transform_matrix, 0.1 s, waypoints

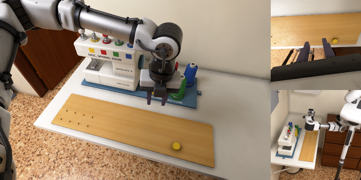R 631 -80 175, 0 1 -100, 48 -88 -1, 36. Base. Camera 342 -194 588, 54 37 -76, 55 -83 -1
matrix: 0.880 0.475 -0.002 0.631 0.475 -0.880 0.013 -0.080 0.005 -0.012 -1.000 0.175; gripper: 0.036
base: 0.000 0.000 0.000

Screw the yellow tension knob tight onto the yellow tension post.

matrix: 0.728 0.685 0.000 0.608 0.685 -0.728 0.003 -0.165 0.002 -0.002 -1.000 0.116
base: -0.001 0.000 0.000
